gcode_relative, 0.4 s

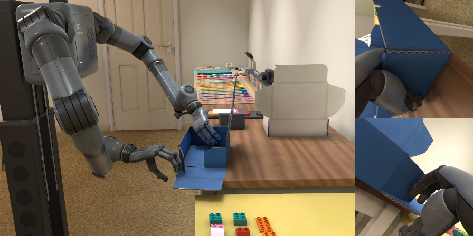R 406 -131 790, 66 -14 -74, 71 -17 68, 51, tips 16 13 123, 27 80 124, 6 81 125, -16 81 121. L 549 142 803, 63 2 -77, 6 100 7, 4, tips 14 -35 124, 24 -55 124, 6 -56 124, -13 -57 120. Base. Camera 511 -1220 1247, -7 97 -25, 100 6 -4

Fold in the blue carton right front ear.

T1 G91 G1 X23.6 Y22.9 Z15.1 A2.8 B9.8 C-11.9 S51.8
T1 M100 (index) 0.2 1.0 -0.1
T2 G91 G1 X0.0 Y0.0 Z0.0 A0.0 B0.0 C0.0 S0.0
